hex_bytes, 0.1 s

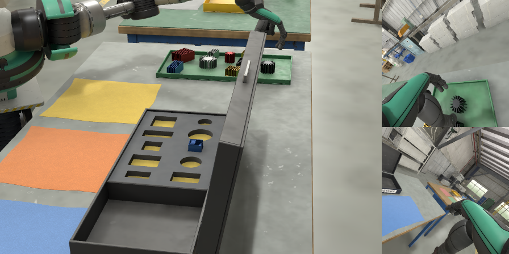R -651 403 1147, 17 90 -39, 35 -43 -83, 96, tips 15 -12 123, 21 106 124, 4 106 125, -13 107 122, -28 104 102. L 236 629 1804, -1 100 0, -93 -1 -37, 59, tips 15 -10 124, 24 -84 125, 6 -84 125, -10 -40 66, -21 -39 59. Base. Camera 719, -1 45 89, 100 1 0

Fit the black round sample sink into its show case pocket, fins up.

8008008008008008000008008008008008008008008008008008008008008008007FF7FE85480080080061E800800800800800800800800800800800800800800800800800800
